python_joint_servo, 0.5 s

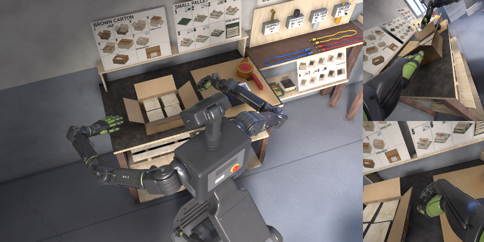R joints 0 56 7 121 -133 52 -98, 504 -325 145, 48 63 -61, 79 -61 0, 16, tips 15 31 124, 21 62 126, 4 62 125, -12 63 122, -28 65 109. L joints 65 35 -46 45 112 -88 -84, 582 233 92, 4 -34 -94, -6 94 -35, 28, tips 56 -104 75, 26 -140 101, 4 -153 102, -17 -145 98, -40 -123 85. Torso joints 331. Base. Camera -545 515 1481, 53 -35 -77, -61 -79 -6
right.servo_j([-0.003, 0.974, 0.121, 2.105, -2.325, 0.912, -1.716])
right.gripper.move(0.016)
right.move_thumb(0.015, 0.031, 0.124)
right.move_index(0.021, 0.062, 0.126)
right.move_middle(0.004, 0.062, 0.125)
right.move_ring(-0.012, 0.063, 0.122)
right.move_little(-0.028, 0.065, 0.109)
left.servo_j([1.133, 0.606, -0.797, 0.790, 1.954, -1.536, -1.470])
left.gripper.move(0.028)
left.move_thumb(0.056, -0.104, 0.075)
left.move_index(0.026, -0.140, 0.101)
left.move_middle(0.004, -0.153, 0.102)
left.move_ring(-0.017, -0.145, 0.098)
left.move_little(-0.040, -0.123, 0.085)
torso.move(0.331)
base.move(0.000, 0.000, 0.000)

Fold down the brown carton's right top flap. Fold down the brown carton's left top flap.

right.servo_j([0.460, 0.826, -0.245, 2.090, -2.507, 1.252, -1.656])
right.gripper.move(0.015)
right.move_index(0.021, 0.062, 0.125)
right.move_little(-0.027, 0.065, 0.109)
left.servo_j([1.159, 0.495, -0.810, 0.844, 1.917, -1.488, -1.376])
left.move_index(0.026, -0.143, 0.097)
left.move_ring(-0.018, -0.144, 0.098)
